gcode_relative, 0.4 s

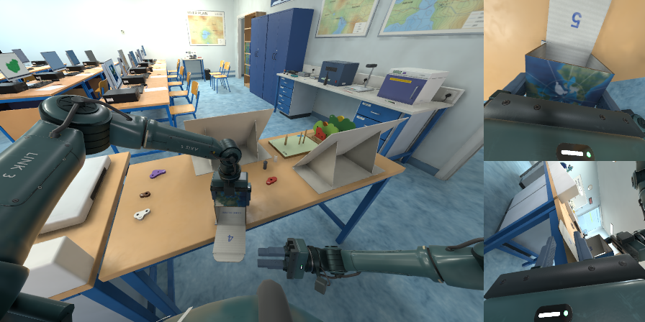R 330 -14 15, -12 99 0, 25 3 97, 36. L 480 104 65, 0 -1 -100, 11 -99 1, 102. Base. Camera 114 13 522, 79 12 -60, 15 -99 0

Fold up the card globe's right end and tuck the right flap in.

T1 G91 G1 X-5.4 Y42.4 Z-9.9 A1.6 B-11.4 C0.3 S24.1
T2 G91 G1 X0.0 Y0.0 Z0.0 A0.0 B0.0 C0.0 S95.2
